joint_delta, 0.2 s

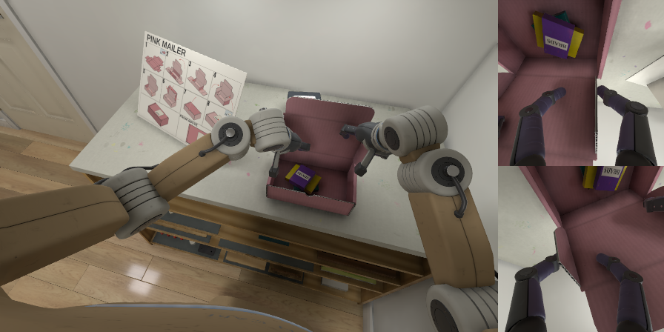R joints 32 -1 -22 89 -10 -82 -38, 567 -130 187, 61 9 -79, 23 93 29, 48, tips 0 -32 146, 0 32 147. L joints 39 0 -41 76 -21 -70 -24, 552 38 137, 59 -15 -79, 4 99 -16, 48, tips 0 33 146, 0 -32 147. Torso joints 591. Base. Head 16 53. Camera 89 20 652, 57 17 -80, 27 -96 0

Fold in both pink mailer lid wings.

R500499500499498500498496t500504499i500500500 L500500501499500501500497t500498499i500501499 B500500500 E499500
